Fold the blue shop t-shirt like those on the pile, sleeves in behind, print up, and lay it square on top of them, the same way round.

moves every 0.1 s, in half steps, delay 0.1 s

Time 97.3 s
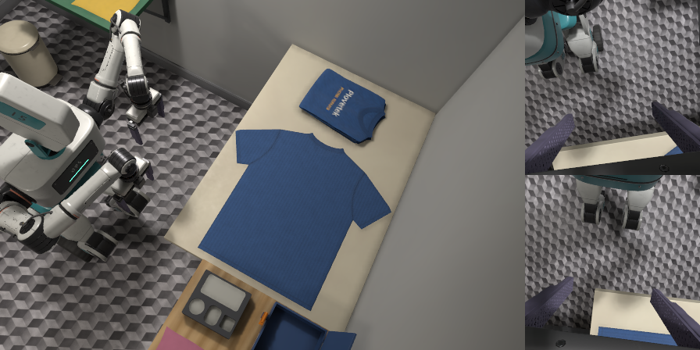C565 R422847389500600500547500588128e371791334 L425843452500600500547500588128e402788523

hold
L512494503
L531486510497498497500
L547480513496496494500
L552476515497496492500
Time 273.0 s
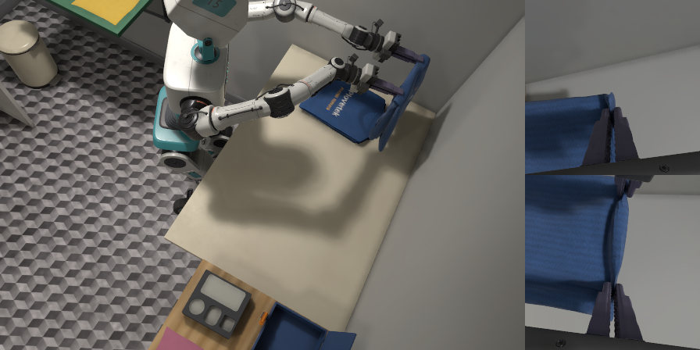C565 R655808486596518479516402489007e537780448 L679808525596517478515402489007e545797568

R492524503501500503500 L492524503501500503500
R489524504 L490526507503500503500
R489524506501500503500 L488524508
R485524509503500503500 L485522509501500503500
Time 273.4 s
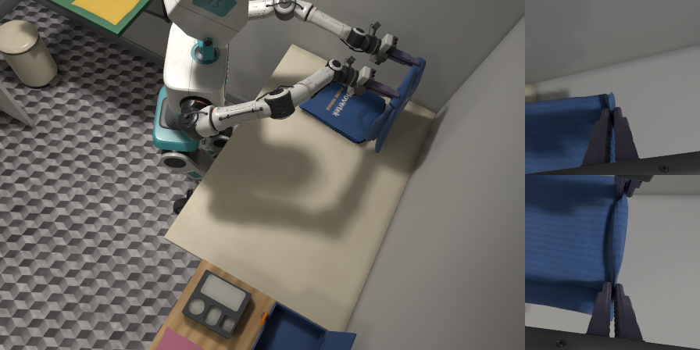C565 R652814487596519479517402489007e538781448 L677813526596520479517402488007e544798573

R482524510 L484524510501500503500
R482526510503500503500 L482526510503500503500e498520534
R482528510 L481528509503500503500e499528535
R480528511503502503500 L479528512503500503500e496526538
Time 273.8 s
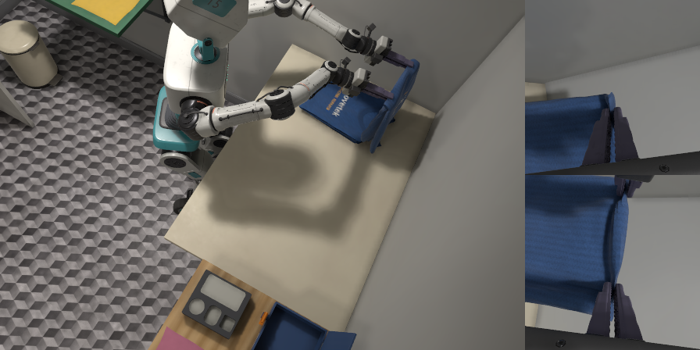C565 R649819489595522480520403486007e538782448 L673819528595523479520403486007e544801580

R476530513503502503500 L478530514503500503500e494526537
R473532516502500505500 L475532515503500503500e492518536
R472536518504500506500 L473534516503500503500
R469536519504500506500 L467536518504500506500
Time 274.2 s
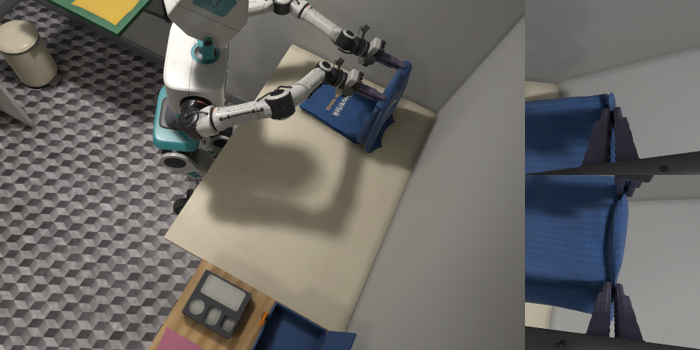C565 R643826492594526480523404484007e538782448 L668826532595526480523404484007e542805588

R466538522504500506500 L466538522504500506500
R463536523504500506500 L465538524504500506500e485522542
R462538524506500507500 L463540523506500507500e483524541
R462538524506500507500 L463538523506500507500e483510536
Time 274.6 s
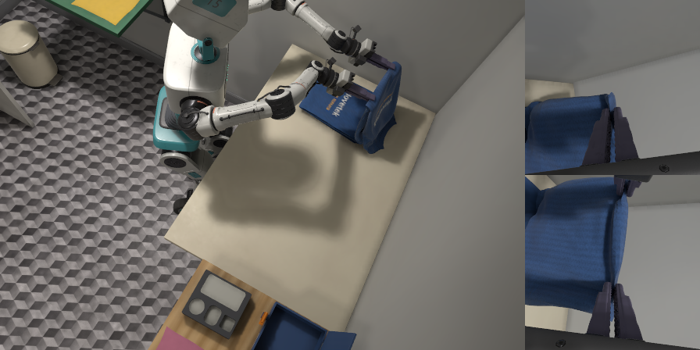C565 R635835497593531481528406481007e539783450 L660834536593531481527406481007e539809597

R462538524506500507500 L462538524506500507500e481506537
R462540524506500507500 L461538526505502509500
R460540525505500509500 L460540525505500509500
R460540525505500509500 L461542524505500509500
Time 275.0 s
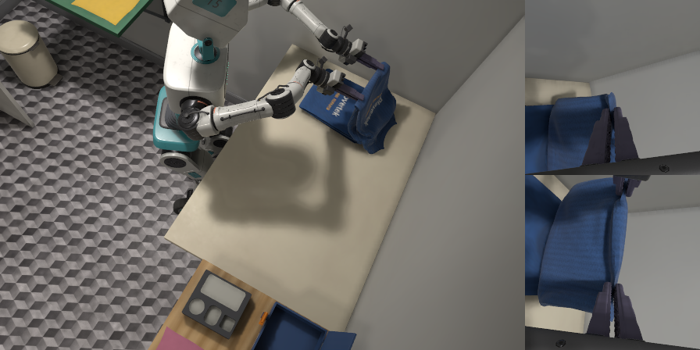C565 R627843502591537482533408477006e539785452 L651843542591537482532408477007e535811605

R462538524506502507500 L462540524505500509500
R463538523506500507500 L464540525505500509500
R463538523505500509500 L465538524507500508500e483498523
R465536524505500509500 L464536521507500508500e484494521
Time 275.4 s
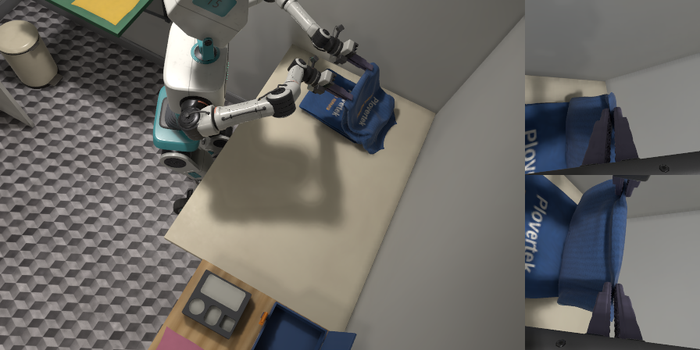C565 R618852507589543484538411474006e540788454 L643852547589543484538411474007e530812611

R465536524507500508500e500508515 L464536521505500509500
R464538521507500508500 L465540524505500509500
R463538523507500510500 L465540524507500510500
R463540523506500511500 L463540523508500510500
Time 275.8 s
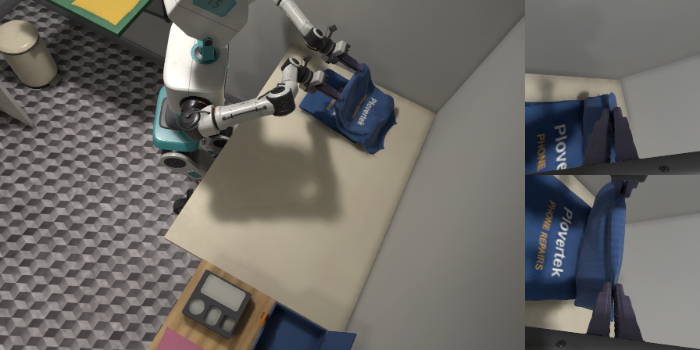C565 R610860513586549486544415469006e540790457 L635860552586549486543415470007e527813615

R465540524507500510500 L463538523508500510500
R465538524507500510500 L465538524507500510500
R463538523507500510500 L465538524507500510500
R463536523507500510500 L466538522508502512500e487496514
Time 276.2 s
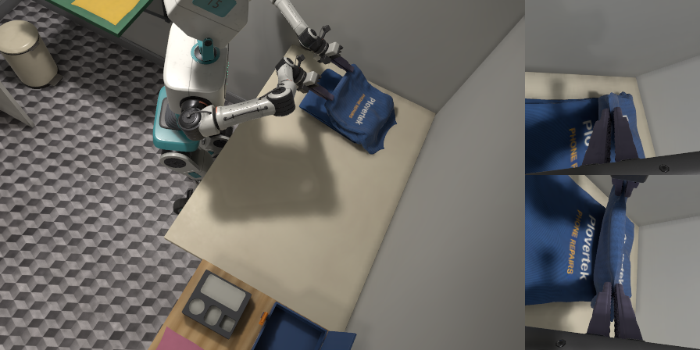C565 R603868517582556489550420465006e541794459 L627868557582556488549420465007e523814619

R466536522507502510500 L466536522508502512500e490494513
R468534521507502510500 L468534521507500510500e490496513
R468534521507500510500 L468534521507500510500
R469530519507500510500 L472528518507500510500
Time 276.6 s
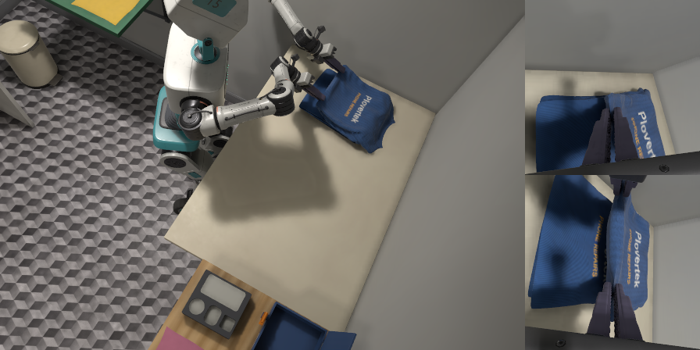C565 R595876522578562491555426461006e541798462 L620876561578562491555426461007e520813622

R472528518507500510500 L473526516507500510500
R475526517507500508500 L473526516505500509500
R475524515506500507500 L475524515506500507500
R475522515506500507500 L478524514506500507500
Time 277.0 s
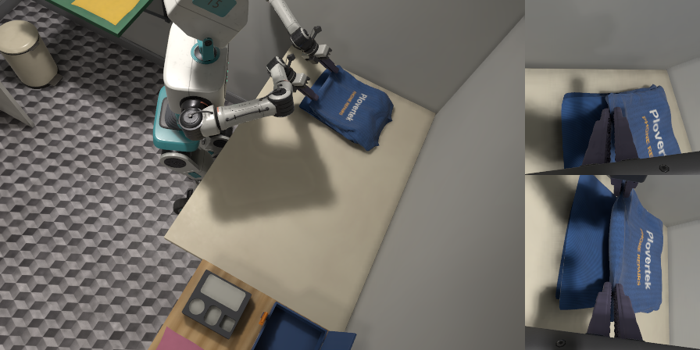C565 R590882526574567494559431458006e541801463 L614881565574567493559431458007e518814624

R475522515506500507500 L478524514506500507500
R477520516506500507500 L478522514505500509500
R480520515505500509500 L478520514505500509500
R481518513506500507500 L481518513506502507500e498492504
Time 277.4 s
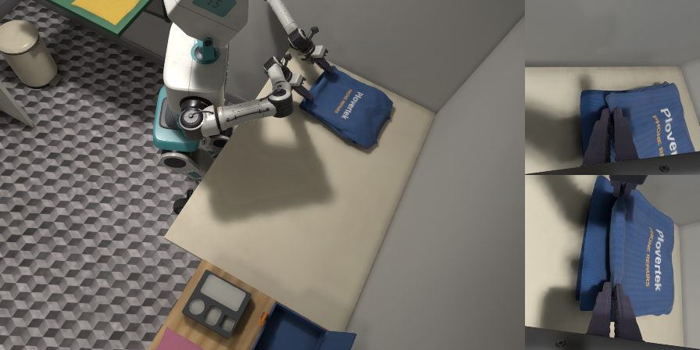C565 R585886529570572496563436455006e541804464 L610886568570572496563436456007e516814625

R482516511504500506500 L482518511506502507500
R482516511504500506500 L484514510506500507500
R484514510504502506500 L484514510504500506500
L490510507503500503500
